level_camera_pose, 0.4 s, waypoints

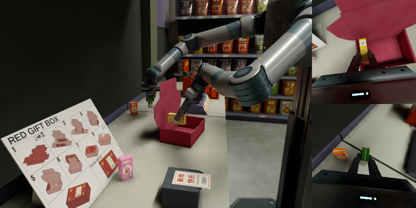R -44 386 1526, -11 73 67, 99 0 15, 29. L 107 365 1080, -45 87 20, 50 5 87, 29. Base. Camera 499, 0 27 96, 100 1 0
R489597631489573567599500515029 L527591520455587520550505587029 B500500500

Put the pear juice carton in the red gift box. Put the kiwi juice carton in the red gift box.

R489597632490573567599500515023 L526614523453585522546502589023 B500501500
